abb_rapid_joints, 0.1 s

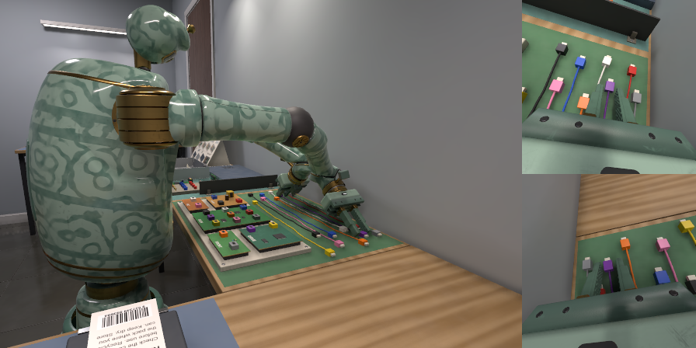R joints 103 0 -136 52 -134 115 102, 616 -241 815, 3 -79 -61, -100 -4 0, 26. L joints 101 -8 -133 44 -129 120 102, 603 170 818, -2 74 -67, 100 4 1, 22. Torso joints 235. Base. Camera 48 -824 1121, 41 89 -20, 91 -42 1
T_ROB_R: MoveAbsJ [102.7,0.1,-135.9,52.3,-133.9,115.5,102.3], vmax, fine, tool0;
T_ROB_R: g_MoveTo 25.8;
T_ROB_L: MoveAbsJ [101.3,-8.1,-133.4,43.8,-129.4,120.2,101.6], vmax, fine, tool0;
T_ROB_L: g_MoveTo 22.1;
Set_torso [234.6];
Set_base [0.0,0.0,0.0];

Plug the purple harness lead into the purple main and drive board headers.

T_ROB_R: MoveAbsJ [102.2,0.3,-135.6,52.1,-134.0,114.8,102.7], vmax, fine, tool0;
T_ROB_R: g_MoveTo 25.4;
T_ROB_L: MoveAbsJ [99.1,-9.2,-134.7,40.8,-133.8,123.5,98.4], vmax, fine, tool0;
